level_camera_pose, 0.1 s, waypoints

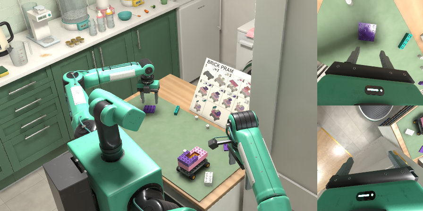R 190 962 934, 0 100 0, -28 0 96, 110. L -145 1218 1748, 0 100 -1, 98 0 -20, 62. Base. Camera 1314, -5 58 81, 100 8 0
R548740483500600500472500596110 L464805687500600499598500480062 B500500500

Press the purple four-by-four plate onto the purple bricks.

R548741483500600500472500596110 L460814698499600499599501485062
